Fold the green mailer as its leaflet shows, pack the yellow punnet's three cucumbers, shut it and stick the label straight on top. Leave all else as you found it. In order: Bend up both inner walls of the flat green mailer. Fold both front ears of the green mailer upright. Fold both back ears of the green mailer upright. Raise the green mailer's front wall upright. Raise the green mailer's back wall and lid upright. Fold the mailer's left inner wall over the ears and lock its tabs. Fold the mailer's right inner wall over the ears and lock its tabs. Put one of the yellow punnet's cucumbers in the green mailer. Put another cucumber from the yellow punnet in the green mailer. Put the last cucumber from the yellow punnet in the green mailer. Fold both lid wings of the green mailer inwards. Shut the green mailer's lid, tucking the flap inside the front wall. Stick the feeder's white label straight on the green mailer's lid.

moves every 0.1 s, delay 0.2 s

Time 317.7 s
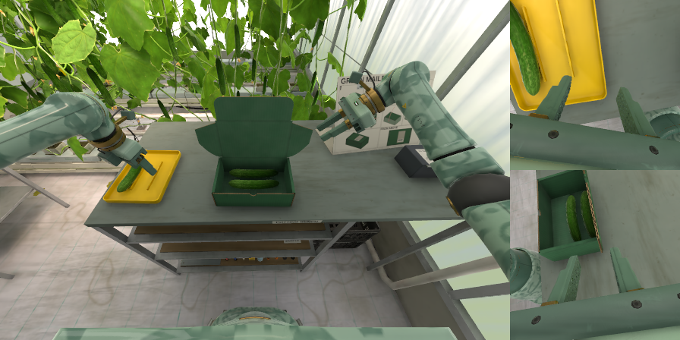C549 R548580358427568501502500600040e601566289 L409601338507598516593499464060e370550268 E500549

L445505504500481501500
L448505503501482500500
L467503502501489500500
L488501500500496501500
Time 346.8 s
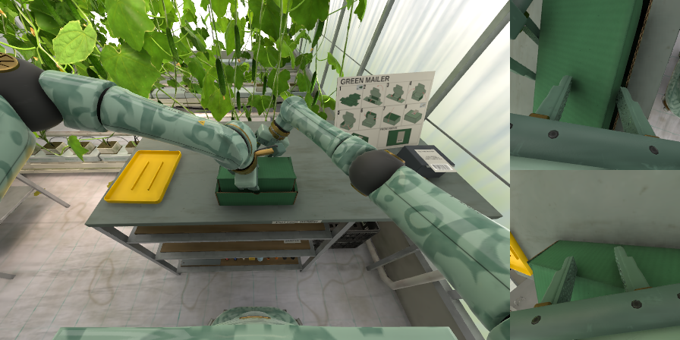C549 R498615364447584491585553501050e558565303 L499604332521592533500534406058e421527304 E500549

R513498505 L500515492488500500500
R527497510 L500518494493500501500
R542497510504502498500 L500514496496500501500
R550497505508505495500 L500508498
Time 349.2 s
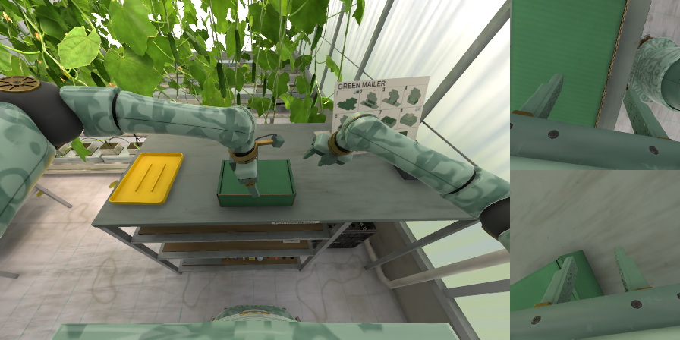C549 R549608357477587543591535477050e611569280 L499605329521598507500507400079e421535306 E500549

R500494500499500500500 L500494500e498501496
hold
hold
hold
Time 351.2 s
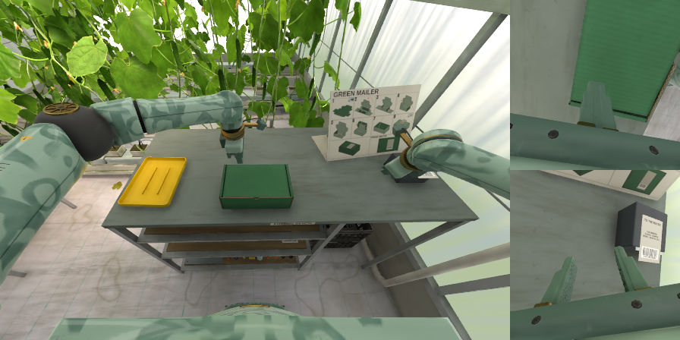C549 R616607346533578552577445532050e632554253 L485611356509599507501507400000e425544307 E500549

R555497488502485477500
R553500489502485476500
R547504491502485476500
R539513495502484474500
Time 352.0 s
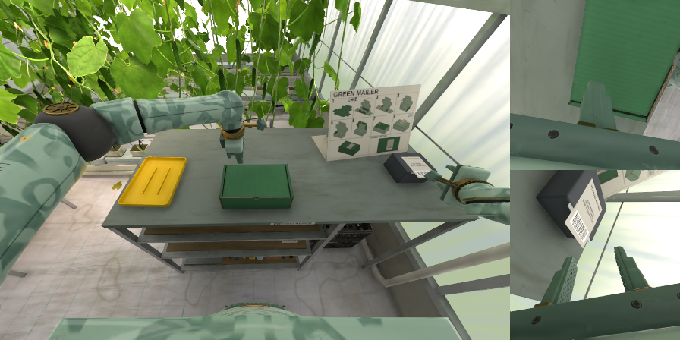C549 R657611338549545575506412548050e636546237 L485611356509599507501507400000e425544307 E500549

hold
R500499500
hold
hold
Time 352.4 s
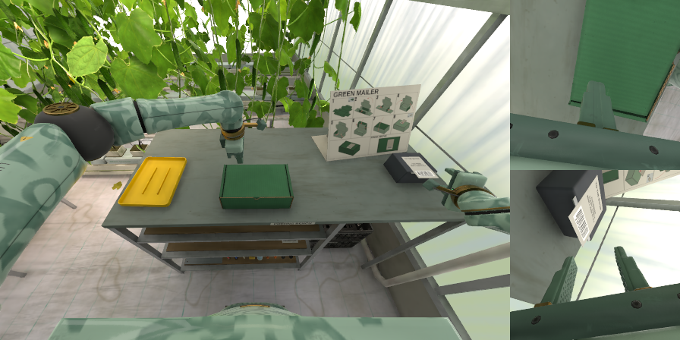C549 R658612338548541577500412547050e636547238 L486611356509599507501507400000e425544307 E500549

L500500500
hold
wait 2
R502511505507500500490
R504523510514500500500
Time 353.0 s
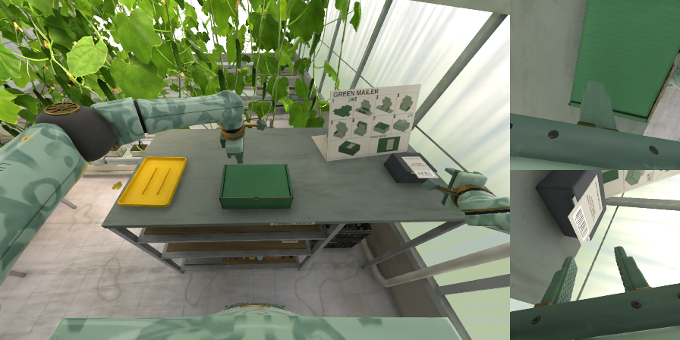C549 R658612338549541577500412547050e636547237 L486611356509599507501507400000e425544307 E500549

R505528513516500500500
R505524514514500501500
R504515516508500500500
R503509517503500500500
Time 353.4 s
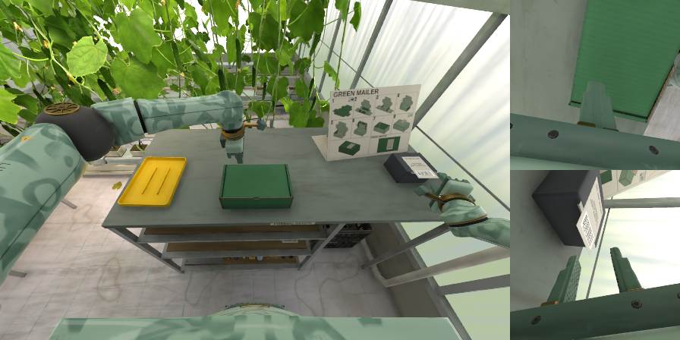C549 R660621343549527583500405531040e634556242 L486611356509599507501507400000e425544307 E500549

R503505519e493511516
R504504517
R502501511
hold
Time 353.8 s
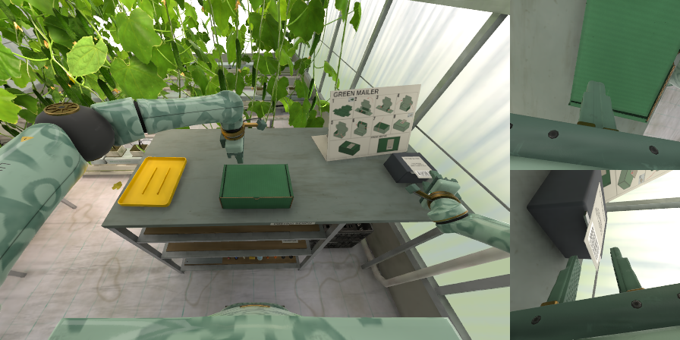C549 R662625350549523584500403526040e631564248 L486611356509599507501507400000e425544307 E500549

L500499499
hold
R500500500500500500460
hold
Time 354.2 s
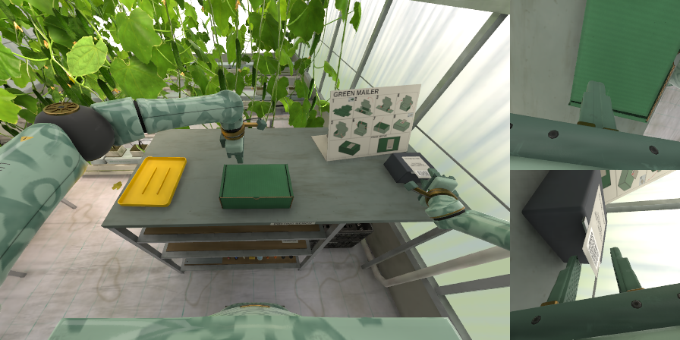C549 R662625352549523584500403526040e630565251 L486611356509599507501507400000e425544307 E500549

hold
hold
R500504499499500500500
hold
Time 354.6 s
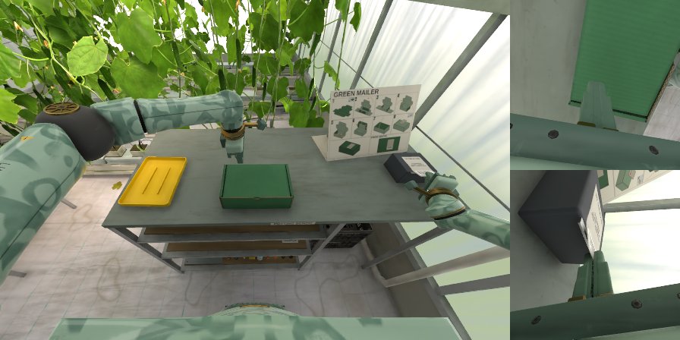C549 R663624353549522584500403525000e630565251 L486611356509599507501507400000e426544308 E500549

hold
R500492499
R500480499
R500470499
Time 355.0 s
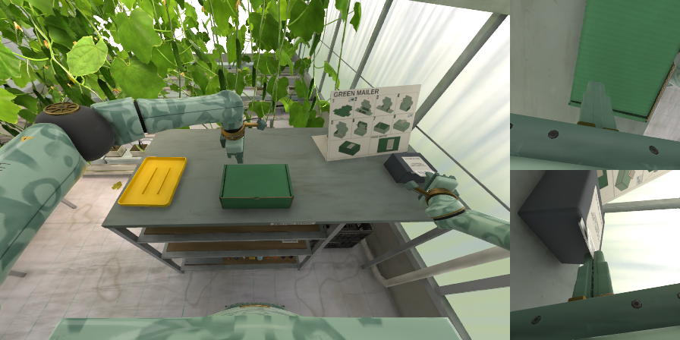C549 R663624353549522584500403525000e630566251 L486611356509599507501507400000e426544308 E500549

R498470499
R488474498
R476479496
R462486493
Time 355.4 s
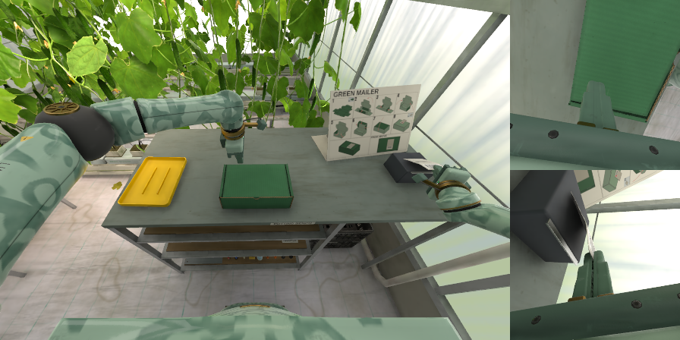C549 R662613352549523584500403526000e633559247 L486611356509599507501507400000e426544308 E500549

R451489491
R444492491501500500500
R443493491
R443495492
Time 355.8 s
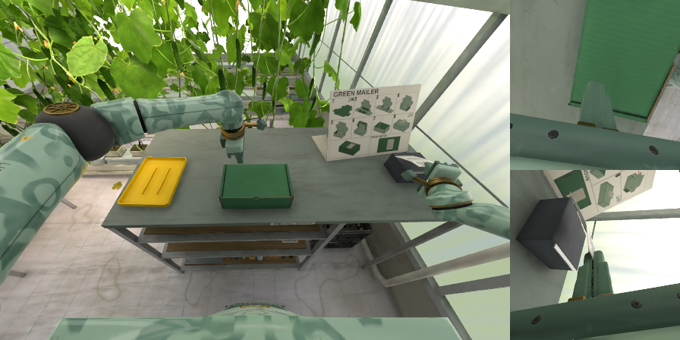C549 R645608349549523584500404527000e634555244 L486611356509599507501507400000e425544307 E500549

R443496493e493515513
R443498494e491518517
R442499495
R442500495501501500500
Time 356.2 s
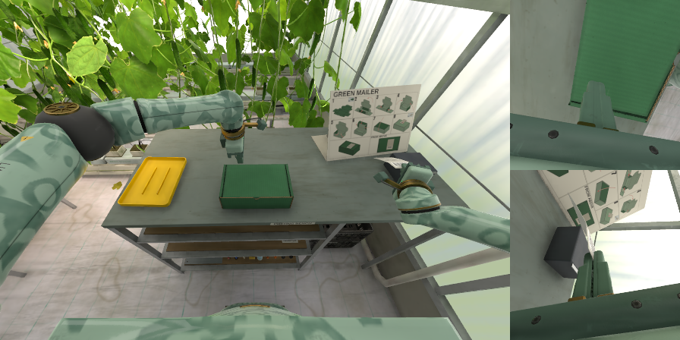C549 R621606346549523584500404527000e633559247 L486611356509599507501507400000e425544307 E500549

R442499494
R443499494
R444499494e473533520
R443500494e468535521
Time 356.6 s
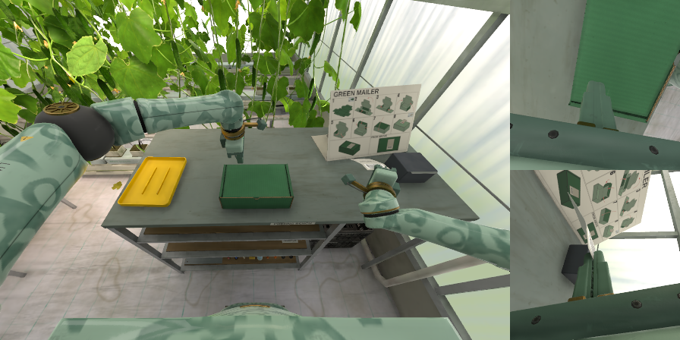C549 R597606344549523584500404527000e626570254 L486611356509599507501507400000e425544307 E500549

R443499494e463536519
R443500494500500501500e458537516
R443499494e454535514
R444500494e451532513
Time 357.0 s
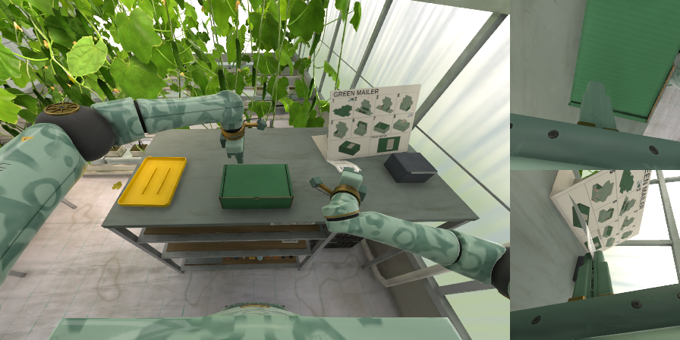C549 R573606341549523584500404527000e613585263 L486611356509599507501507400000e425544307 E500549

R443500494e448529511
R443500494e445525509
R442500494e444521507
R443500494e443516506
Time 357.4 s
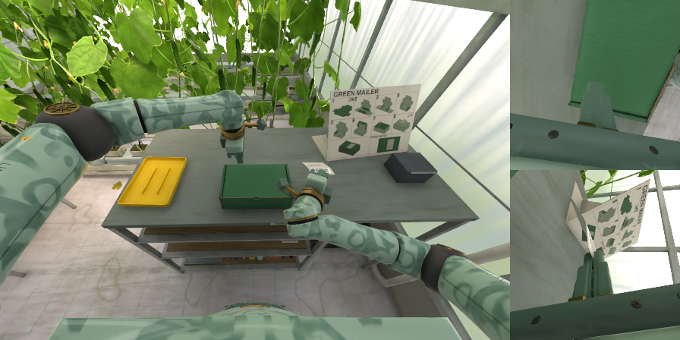C549 R549606339549523584500404527000e593599268 L486611356509599507501507400000e425544307 E500549

R443500494501500500500e444511504
R445502495e446506503
R448504496500500500500e449502502
R451506498e453499502
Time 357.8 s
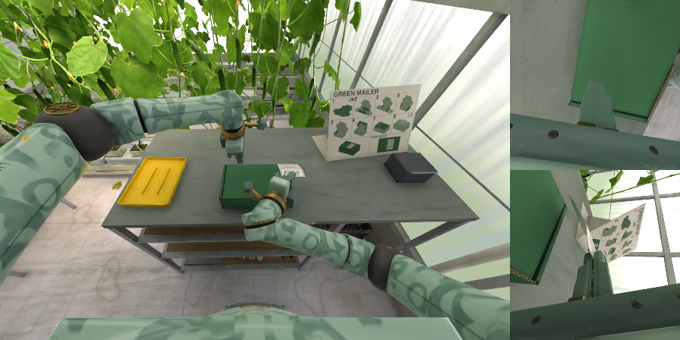C549 R525606337549523584500403526000e570606270 L486611356509599507501507400000e426544307 E500549

R455507499e458497501
R471505499e474497501
hold
hold
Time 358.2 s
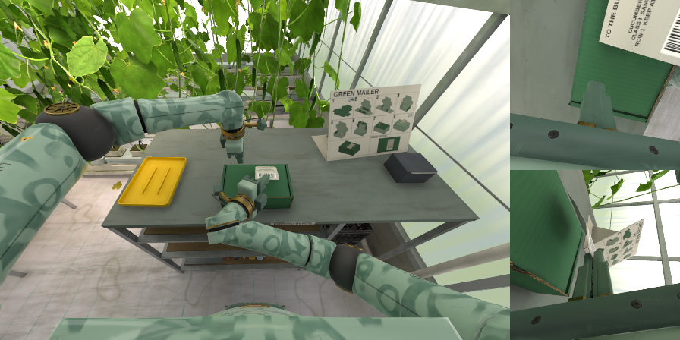C549 R506609336550523584500403526000e550606271 L486611356509599507501507400000e426544307 E500549

hold
R500500500
hold
R500505500 L508502499
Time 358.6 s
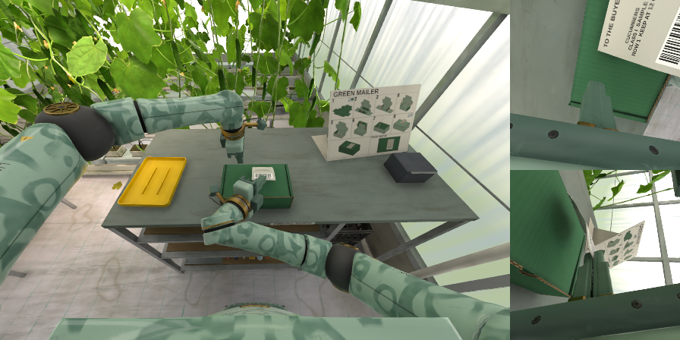C549 R505609336549523584500403526000e547606271 L486611356509599507501507400000e425544307 E500549

R500514501 L521506498
R500519500 L531510498
R500516498 L533513498
R499513497 L531515499
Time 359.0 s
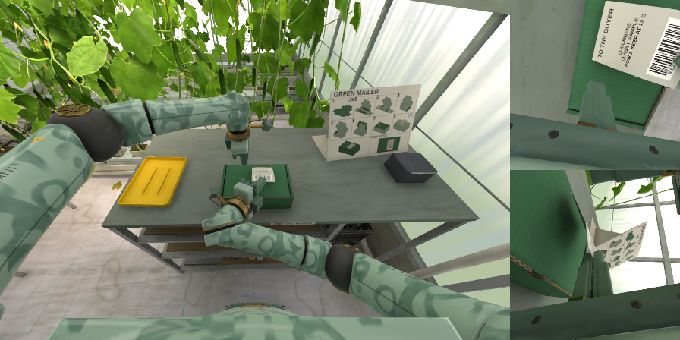C549 R505613337549523584500404526000e548606271 L491613356509599506501506400000e429545308 E500549

R499512496 L526517499
R500509497 L518520499
L509522500
L502519500
